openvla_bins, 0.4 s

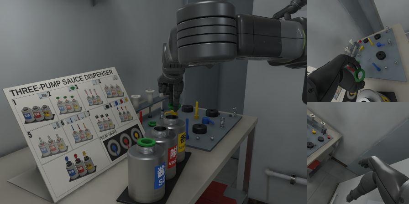R 622 -341 1404, 0 96 27, -83 -16 54, 96, tips 15 -12 123, 21 106 124, 4 106 125, -13 107 122, -28 104 102. L 70 7 943, 0 91 42, 3 42 -91, 38, tips 15 -20 124, 24 -72 125, 6 -73 125, -10 -42 57, -22 -41 52. Base. Camera 421, 0 -96 -27

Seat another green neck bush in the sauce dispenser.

128 128 128 128 128 128 255 128 128 128 128 128 128 128 128 128 128 128 128 128 128 128 107 130 53 140 128 128 61 128 128 128 128 128 128 128 128 128 128 128 128 128 128 128 128 128 128
